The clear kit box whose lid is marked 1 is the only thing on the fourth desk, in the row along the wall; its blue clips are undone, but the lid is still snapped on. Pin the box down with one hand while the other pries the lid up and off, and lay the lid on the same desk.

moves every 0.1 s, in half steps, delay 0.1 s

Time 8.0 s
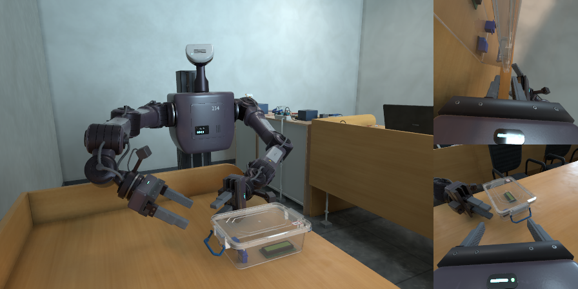C513 R480576401587550499499500400094e422531483 L494581411445507417496400494025e561569539

L505500491
L504498497
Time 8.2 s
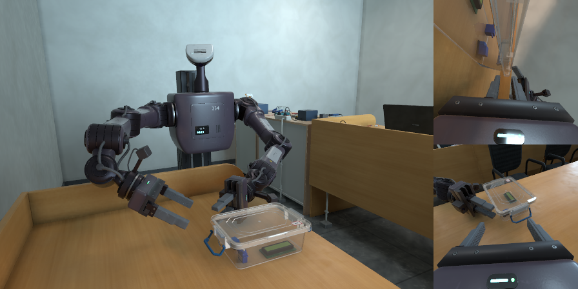C513 R480576401587550499499500400094e422531483 L495582409445507417496400494025e560568538

hold
hold
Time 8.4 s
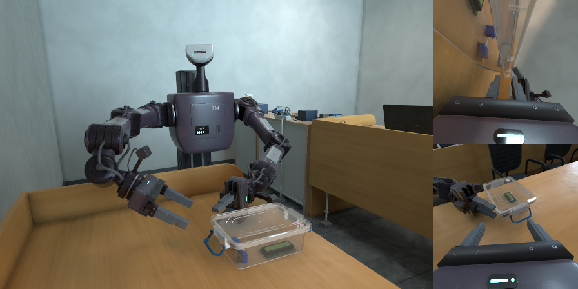C513 R480576401587550499499500400094e422531483 L495582409445507417496400494025e560568538

hold
L502498502500498500476
hold
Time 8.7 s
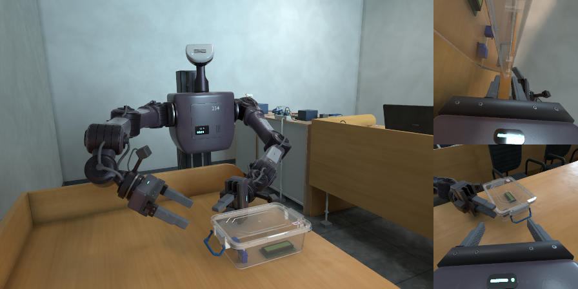C513 R480576401587550499499500400094e421531483 L495581409446507416496400494025e560568538

hold
hold
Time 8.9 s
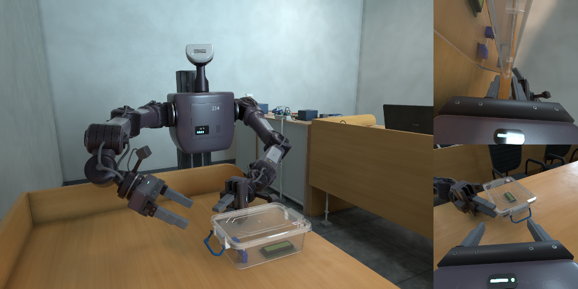C513 R480576401587550499499500400094e421531483 L495582408446507416496400494021e560568538

hold
L501500504
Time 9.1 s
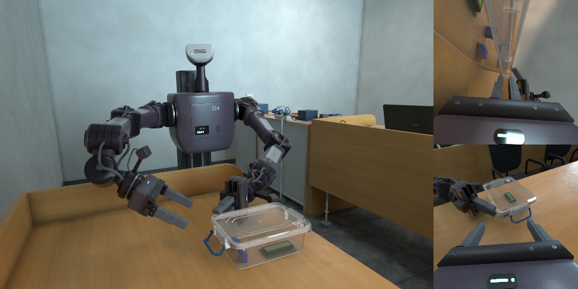C513 R480576401587550499499500400094e422531483 L495581408446507416496400494011e560568538

hold
hold
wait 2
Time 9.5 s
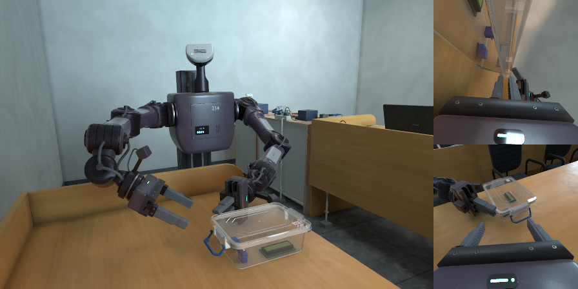C513 R480576401587550499499500400094e422531483 L495581409446506416497400494011e560568538

L504500512500508500500
L509500519500516500500
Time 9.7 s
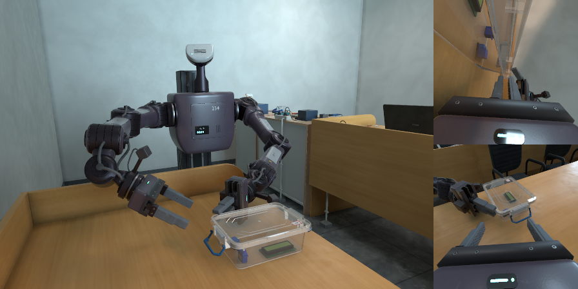C513 R480576401587550499499500400094e422531483 L495581409444506417497400495011e560568538

L513500524502520498500
L516500526502522498500
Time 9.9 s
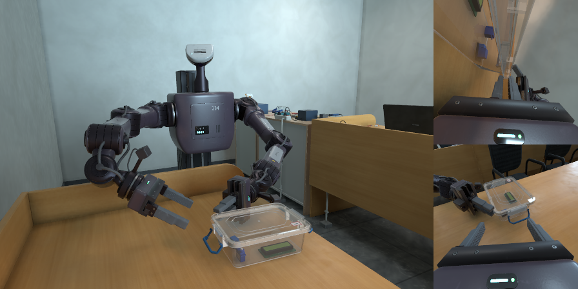C513 R480576401587550499499500400094e422531483 L496581411438507422496400495011e563567539

L518498528500524500500
L518498528500524500500
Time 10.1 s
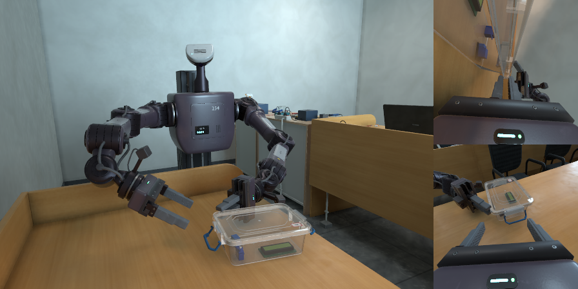C513 R480576401587550499499500400094e422531483 L498581414431506428496400495010e565566539

L518498528500524498500
L517498524500522498500
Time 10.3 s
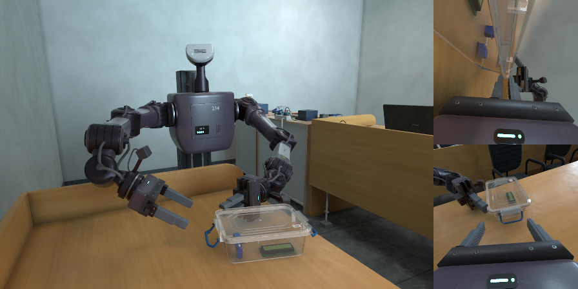C513 R480576401587550499499500400094e422531483 L500581417425506435495400496010e566564539

L515498520500520498500
L513498518500516498500
